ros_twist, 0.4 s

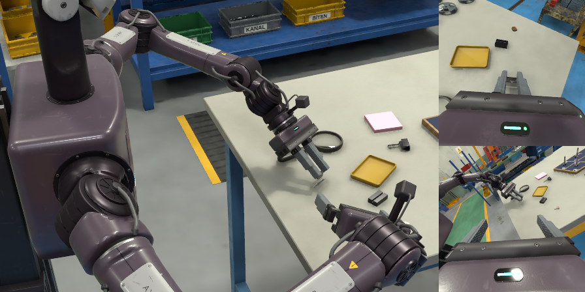R 504 -171 212, 4 94 -34, 91 -18 -37, 110. L 562 160 48, 47 -62 -63, -80 -60 -1, 21. Camera 127 -1025 990, 14 81 -57, 98 -20 -4

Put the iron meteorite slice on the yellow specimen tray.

right_twist: {linear: {x: 0.000, y: 0.000, z: 0.000}, angular: {x: 0.00, y: 0.00, z: 0.00}}
right_gripper: {position: 0.110}
left_twist: {linear: {x: 0.131, y: 0.014, z: 0.052}, angular: {x: 0.30, y: 0.23, z: -0.01}}
left_gripper: {position: 0.000}
